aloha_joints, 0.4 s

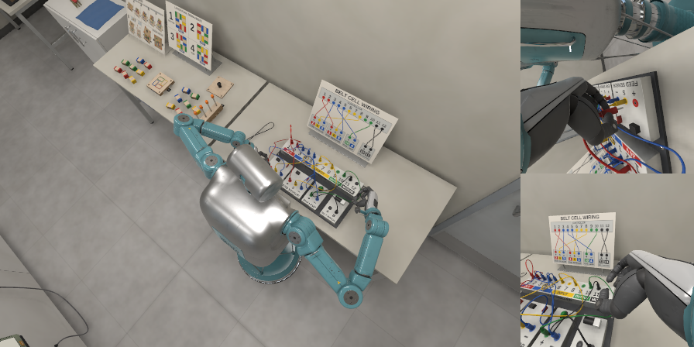R joints -30 61 52 131 98 -60 38, 376 -323 1061, 6 71 -70, 100 -9 0, 9, tips 17 30 106, 18 64 108, 7 44 75. L joints 88 79 -109 143 86 -27 -90, 320 152 927, 61 -34 -72, 59 80 11, 0, tips 18 -35 106, 19 -57 108, 6 -45 63. Torso joints 299. Base. Camera -136 -397 2387, 23 34 -91, 62 -77 -13
[1.530, 1.378, -1.908, 2.500, 1.505, -0.465, -1.579, 0.01, 0.018, -0.035, 0.106, 0.019, -0.057, 0.108, 0.006, -0.045, 0.063, -0.532, 1.063, 0.915, 2.291, 1.714, -1.042, 0.658, 0.09, 0.017, 0.030, 0.106, 0.018, 0.064, 0.108, 0.007, 0.044, 0.075, 0.299, 0.000, 0.000, 0.000]

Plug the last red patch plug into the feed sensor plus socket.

[1.387, 1.350, -1.974, 2.449, 1.248, -0.243, -1.624, 0.00, 0.019, -0.043, 0.102, 0.020, -0.048, 0.102, 0.006, -0.045, 0.063, -0.532, 1.062, 0.915, 2.290, 1.715, -1.042, 0.657, 0.09, 0.017, 0.030, 0.106, 0.018, 0.064, 0.108, 0.007, 0.044, 0.075, 0.299, 0.000, 0.000, 0.000]
